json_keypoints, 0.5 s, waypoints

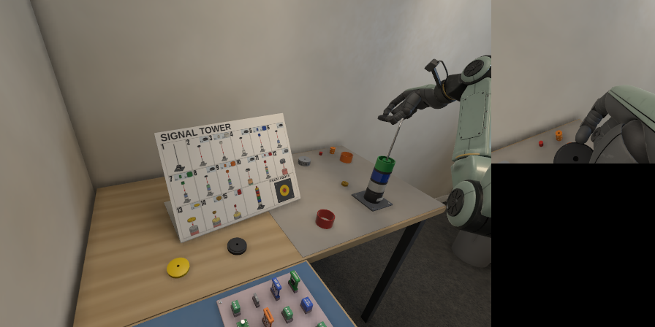R 542 -300 265, 43 40 -81, 68 -73 1, 27, tips 23 24 129, 22 88 131, 8 54 76, -13 51 68. Base. Camera 68 477 515, 77 -41 -50, -45 -89 4
{"arm": {"points": [490.4, -347.7, 361.8, 526.0, -282.6, 264.5, 558.4, -317.1, 264.8], "thumb": [22.7, 24.3, 129.2], "index": [22.1, 87.8, 131.1], "middle": [7.8, 53.7, 75.8], "ring": [-13.4, 50.8, 67.7]}, "base": [0.0, 0.0, 0.000]}

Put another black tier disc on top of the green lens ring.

{"arm": {"points": [423.9, -295.3, 424.0, 463.8, -234.6, 327.1, 486.3, -258.1, 327.1], "thumb": [22.8, 34.4, 125.4], "index": [24.1, 76.0, 127.1], "middle": [7.8, 53.8, 75.7], "ring": [-13.4, 50.6, 67.9]}}
